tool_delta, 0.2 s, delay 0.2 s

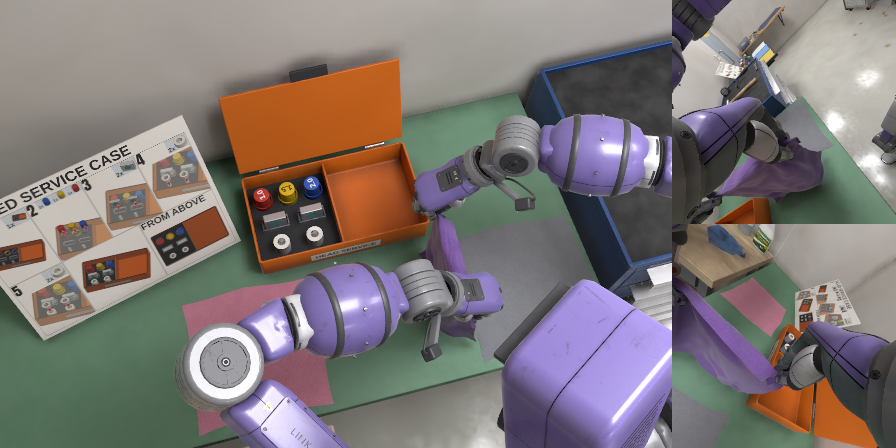R 141 1095 520, -2 99 14, -97 1 -23, 0, tips 14 39 125, 23 50 126, 8 49 125, -10 43 55. L 188 1095 336, -2 99 10, -97 0 -23, 0, tips 15 -39 125, 22 -52 126, 3 -50 127, -13 -47 122. Base. Camera 1300, -2 91 41, 100 3 0

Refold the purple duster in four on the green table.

R503523519500500500500t502519493i497490496m498491495r500500500 L503523520500500500500t501481493i498510496m501508496r500500500 B500500500
